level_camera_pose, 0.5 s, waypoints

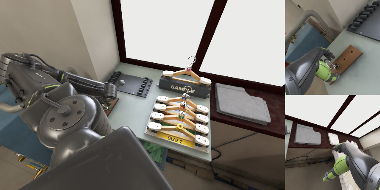R 518 246 155, 0 100 0, 81 0 59, 96, tips 15 -12 123, 21 106 124, 4 106 125, -13 107 122, -28 104 102. L -226 609 460, 0 100 0, 83 0 -55, 54, tips 15 -12 124, 24 -82 126, 6 -81 125, -10 -40 66, -22 -39 59. Base. Head 54 48. Camera 645, 0 74 67, 100 0 0
R630562289500600500581500559096t500500500i500500500m500500500r500500500l500500500 L443652365500600500583500445054t500500500i500500500m500500500r500500500l500500500 B500500500 E500500

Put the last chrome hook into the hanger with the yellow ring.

R630561289 L443656365500600500583500445054
